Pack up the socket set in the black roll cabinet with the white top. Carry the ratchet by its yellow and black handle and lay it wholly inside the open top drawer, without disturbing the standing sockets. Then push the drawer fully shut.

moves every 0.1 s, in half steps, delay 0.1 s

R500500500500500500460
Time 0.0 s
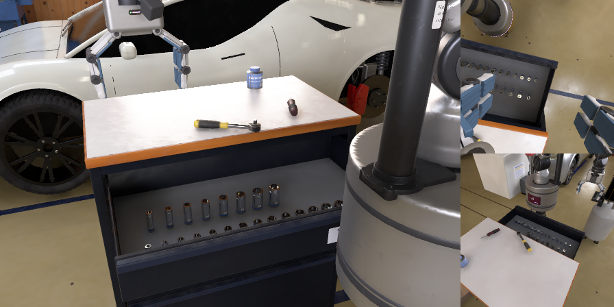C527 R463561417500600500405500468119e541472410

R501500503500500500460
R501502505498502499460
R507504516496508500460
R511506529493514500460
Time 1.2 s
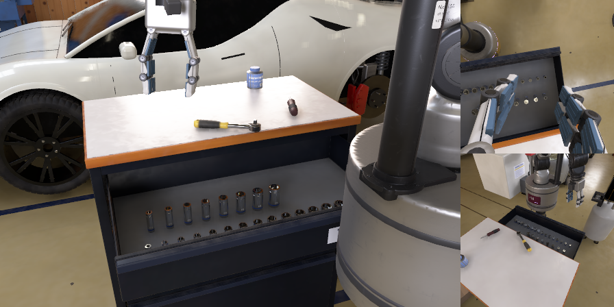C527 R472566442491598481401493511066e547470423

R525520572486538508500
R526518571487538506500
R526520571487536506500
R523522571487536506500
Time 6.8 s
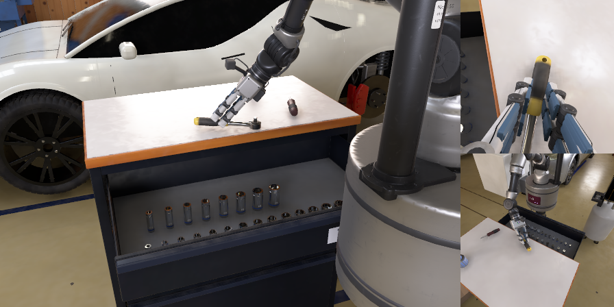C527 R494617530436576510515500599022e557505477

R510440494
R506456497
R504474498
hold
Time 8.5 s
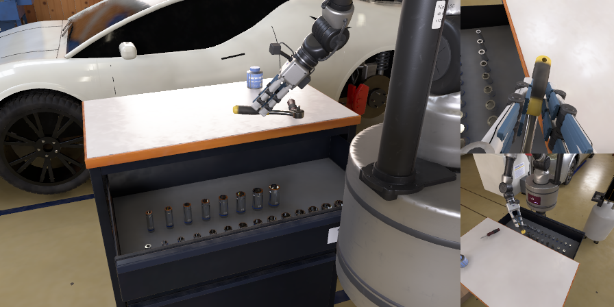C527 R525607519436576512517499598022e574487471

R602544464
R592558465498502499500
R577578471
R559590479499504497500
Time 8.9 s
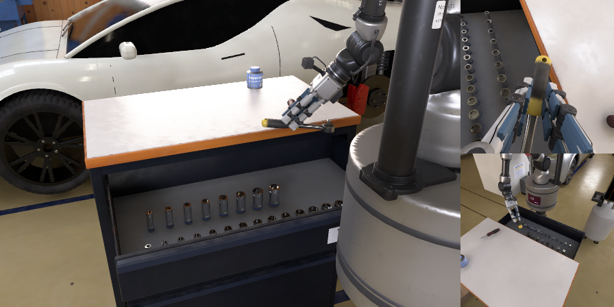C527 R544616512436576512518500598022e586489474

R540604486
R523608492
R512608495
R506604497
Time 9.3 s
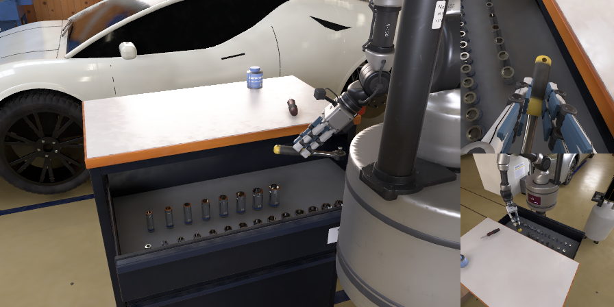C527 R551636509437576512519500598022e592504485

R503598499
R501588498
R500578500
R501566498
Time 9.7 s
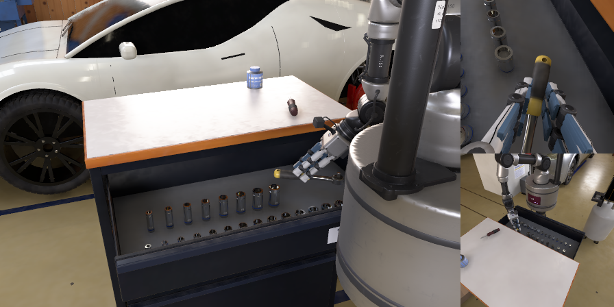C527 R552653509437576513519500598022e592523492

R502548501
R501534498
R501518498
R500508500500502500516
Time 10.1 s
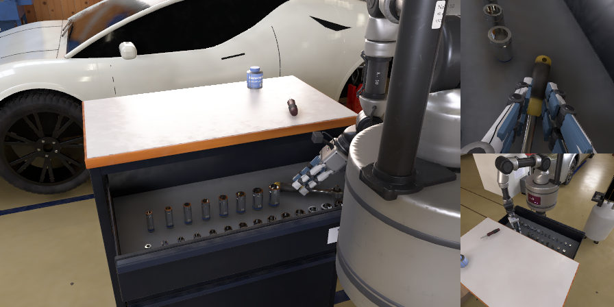C527 R552665509437577513519500598022e592533494

R502502501
hold
hold
hold
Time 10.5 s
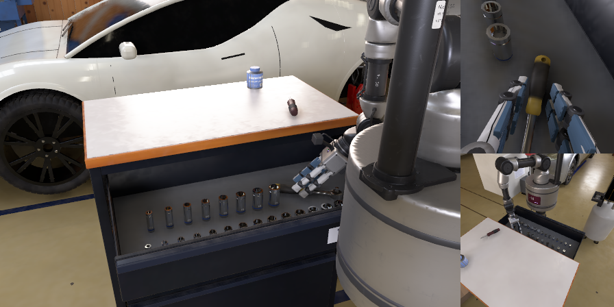C527 R552666509437577513520500598038e592534494

hold
R500496500
R500490500
R503472499
R505450499
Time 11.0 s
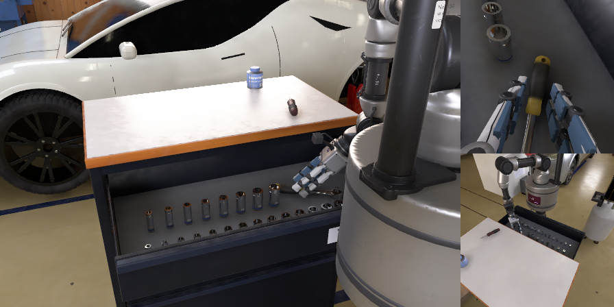C527 R552665509437577513520500598038e592534494

R510424499500498500500
R512406495500498500478
R503398488500494500500
R487400479500490500500
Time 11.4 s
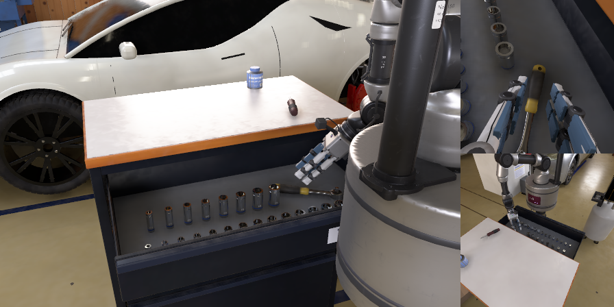C527 R553654509437577513520500598038e594520491

R459412467500486500500
R433426456499482502500
R415444444499482502500
R405456436499484502500
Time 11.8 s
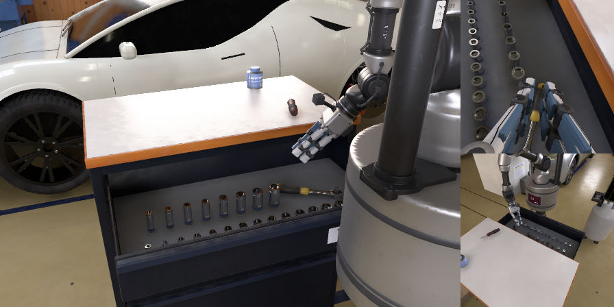C527 R547634503437577508512499599016e588503484

R405466429499486502500
R404472426499486502500
R409478422499486502500
R410482420500486500500
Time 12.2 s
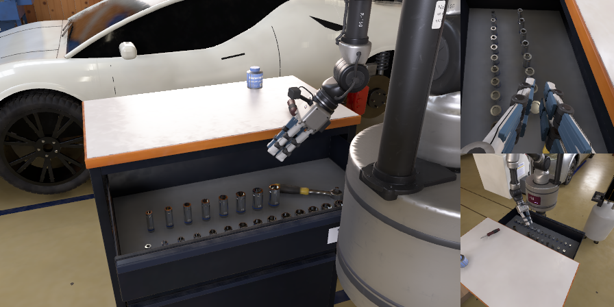C527 R529626489436577502502500600016e573496477

R413486415500488500500
R415488411500488500500
R421492405499488502500
R423494405499486502500
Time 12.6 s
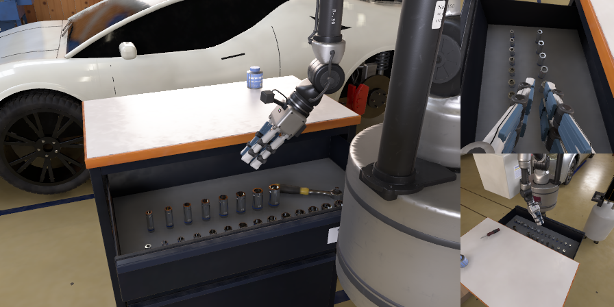C527 R512623473437577496493499600016e556492468

R430496402499488502500
R435498397499488502500
R440502391499486502500
R448506391500486500500
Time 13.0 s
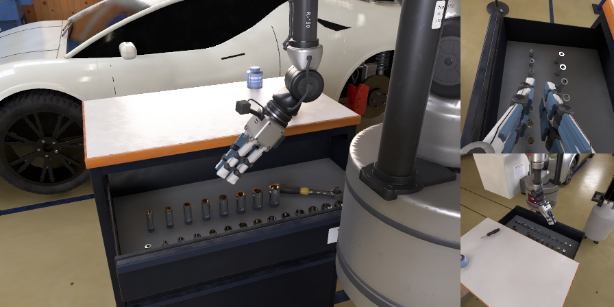C527 R497623454437577491485500599016e541491456

R457512387500484500500
R463514384500484500500
R473520383497484501500
R482526383497482501500
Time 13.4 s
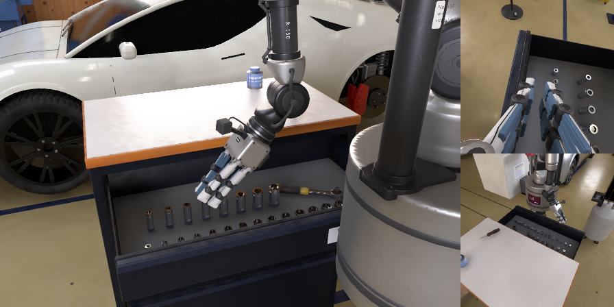C527 R488624432438577485475499597016e528493441

R495538389499480502500
R505548396500478500500
R512566415500478500500
R511580437500480500500
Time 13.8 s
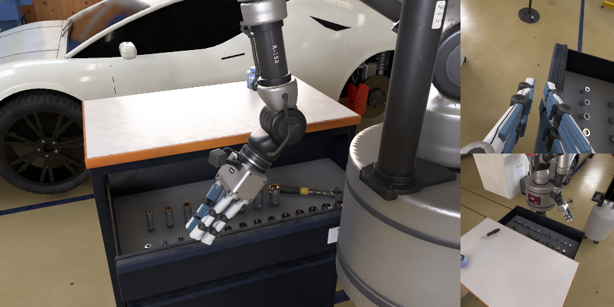C527 R486631409441577477463500593016e517500427

R509588468500484500500
R503586495498490499500
R497568517
R494548527499498502500
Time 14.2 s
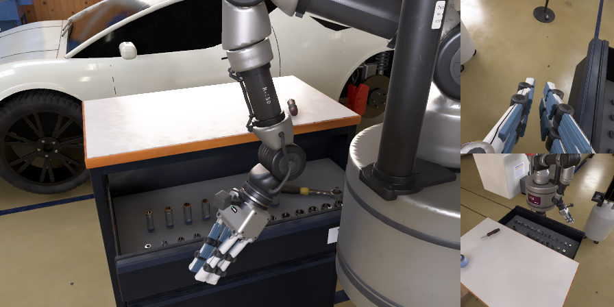C527 R487646401443577471453499588016e508518424

R492524530
R492512530500500500500
R490502529500502500500
R488500532500504500500
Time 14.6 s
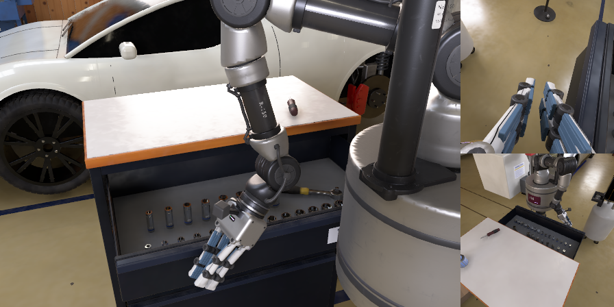C527 R486654406443577469452500588016e508525431

R486500540500508500500
R481500556500512500500
R478500570499516502500
R474500580499518502500
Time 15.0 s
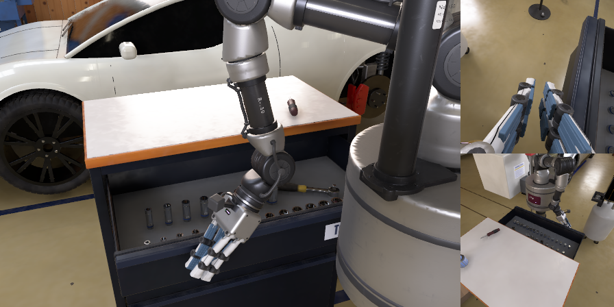C527 R483655414442577472456500590015e510524436

R472500588499522502500
R471500594499524502500
R469500598498526503500
R469500598498526503500
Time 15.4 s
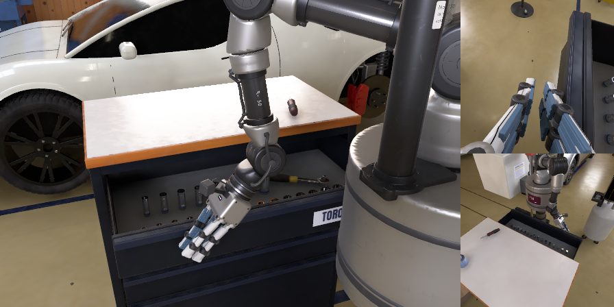C527 R478655429438576480469499595015e514524444

R470502596499526502500
R469500598501526503500
R467500597501528503500
R467500597500528504500
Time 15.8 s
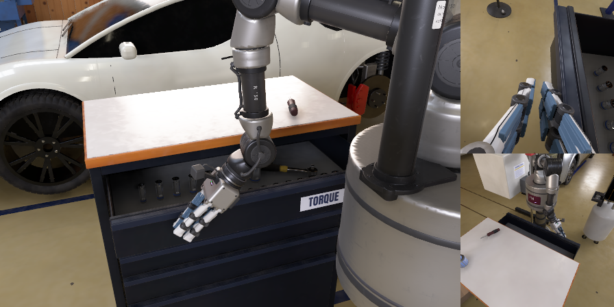C527 R472655447434575490485500599014e517525452

R467500597500528504500
R468500595501526503500
R468500590501526503500
R469500586501524503500
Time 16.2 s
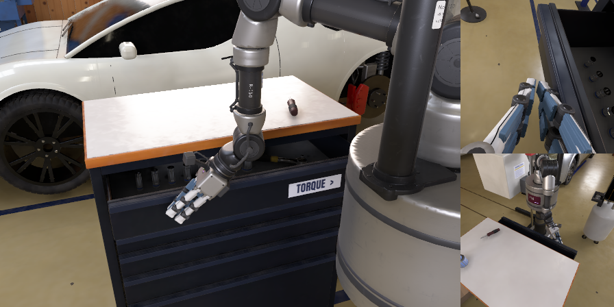C527 R466655463432573500500500600013e520527457

R473498574501520503500
R478498566501516503500
R483498550499512502500
R486500540500508500500
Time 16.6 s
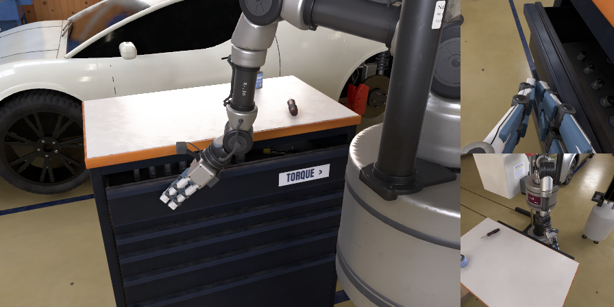C527 R460655481432572511516500599013e522529460

R489500531
R491500527502502501500
R494498522
R494498518
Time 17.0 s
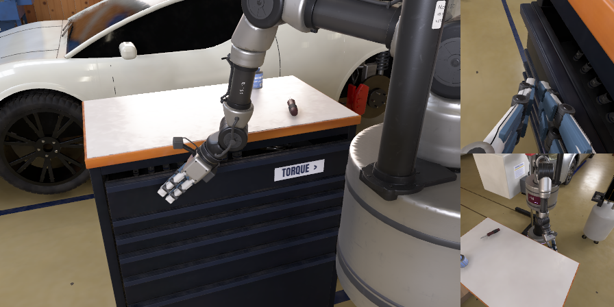C527 R458655487432572513519500598014e523531461

R496500511
hold
R499500502
hold
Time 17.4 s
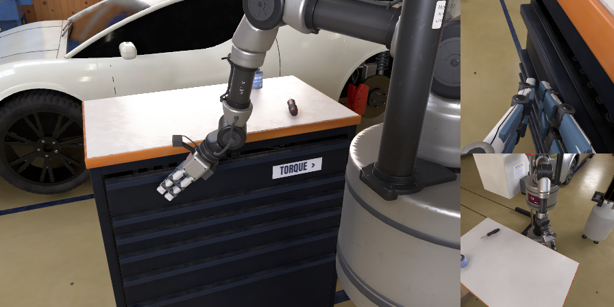C527 R457655490432572514520500598014e523532462

hold
R498500503
R497500505
R498500508
R496500507
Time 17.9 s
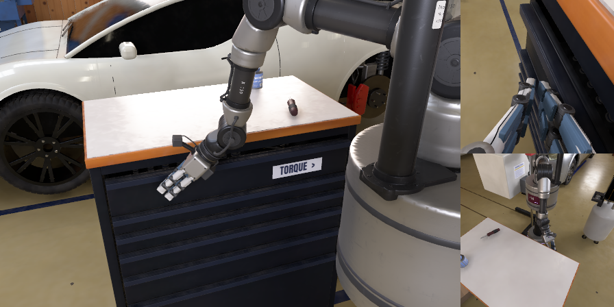C527 R457655490432572514520500598014e523532462

hold
hold
hold
hold
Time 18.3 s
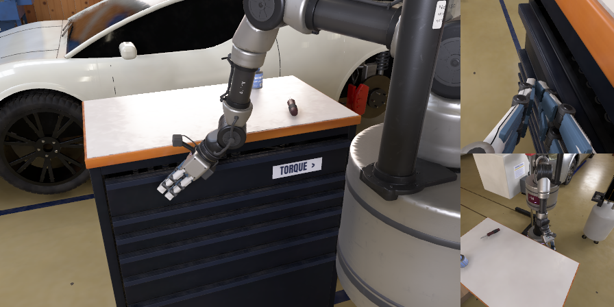C527 R457655491432572514520500598013e523532462

R497498501
R499498495
R505494480
R510490462498498499540
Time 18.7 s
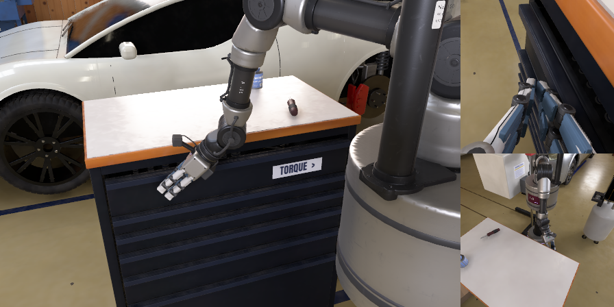C527 R457655490432572514520500598013e523532462

R519482444499494497540
R521472431500490496540
R525464425500488496540
R526460420499486495540
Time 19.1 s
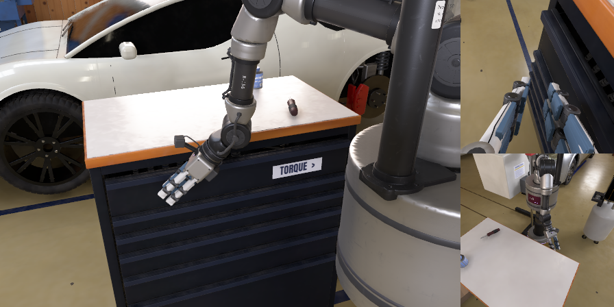C527 R461650479433573511516499599033e522526459

R524464426499486495540
R520468438498488496540
R515480458499492497540
R509488477499494497540
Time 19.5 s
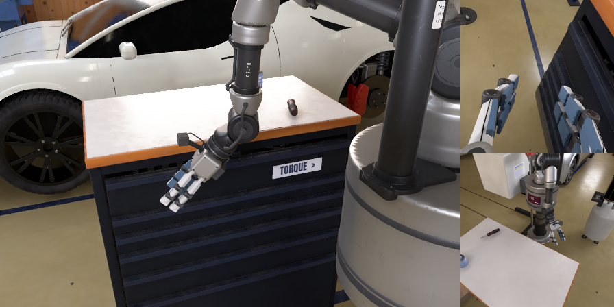C527 R465643465434575505508500600068e521516453

R503496490498498499540
R501498498498500499538
R500500500500500500500
hold
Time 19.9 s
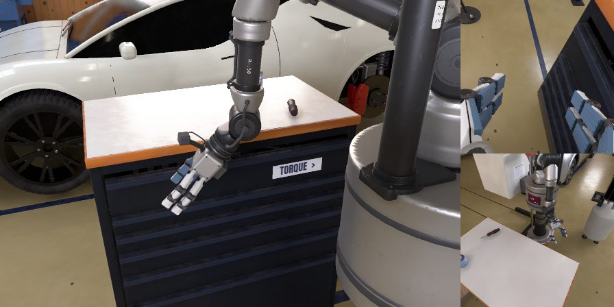C527 R466642463435576504506500600103e522513452

hold
hold
hold
hold
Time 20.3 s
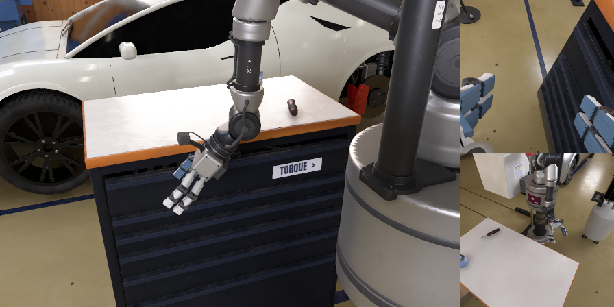C527 R466642463435576504506500600120e521513452

hold
hold
hold
hold
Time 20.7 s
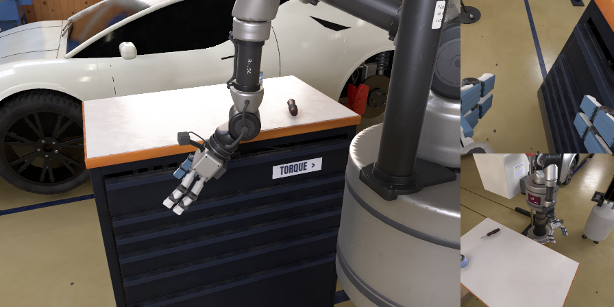C527 R466642463435576504506500600120e522513452

hold
hold
hold
hold
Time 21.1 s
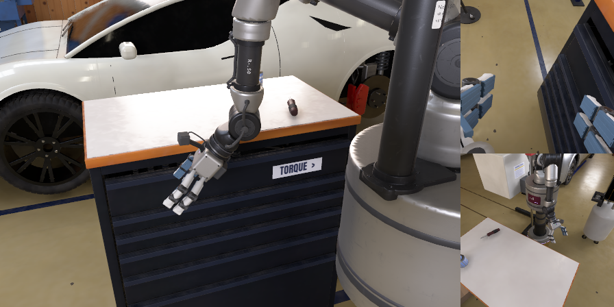C527 R466642463435576504506500600120e522513452

done
